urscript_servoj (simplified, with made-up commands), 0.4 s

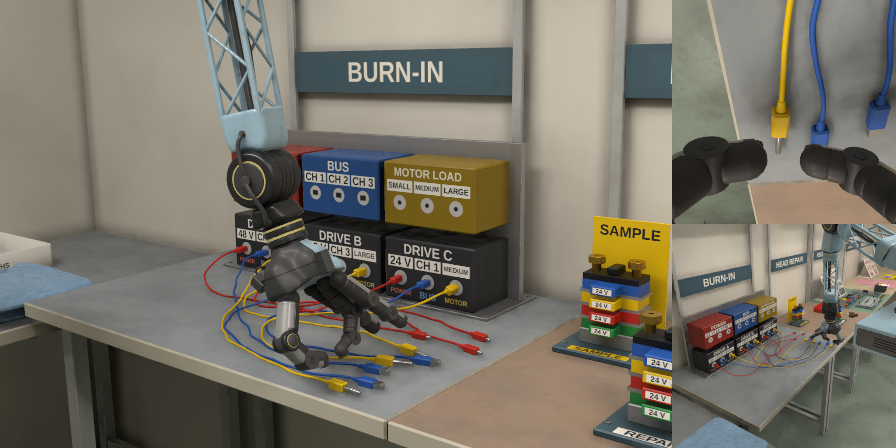R joints 18 64 -10 110 44 -12 -72, 602 -349 894, 13 -36 -92, 99 13 9, 21, tips 0 -23 158, 30 125 157, 0 21 160, -30 124 158. Torso joints 773. Camera -127 -1266 1330, 62 76 -20, 77 -63 -3
servoj([0.3081, 1.1089, -0.1731, 1.9217, 0.7661, -0.2019, -1.2547])
rq_move(220)
set_thumb([0.000, -0.023, 0.158])
set_index([0.030, 0.125, 0.157])
set_middle([0.000, 0.021, 0.160])
set_ring([-0.030, 0.124, 0.158])
set_torso([0.773])

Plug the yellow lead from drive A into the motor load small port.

servoj([0.3614, 1.1515, -0.1208, 1.9002, 0.6935, -0.2548, -1.2584])
rq_move(221)
set_thumb([0.000, -0.024, 0.159])
set_ring([-0.030, 0.125, 0.157])
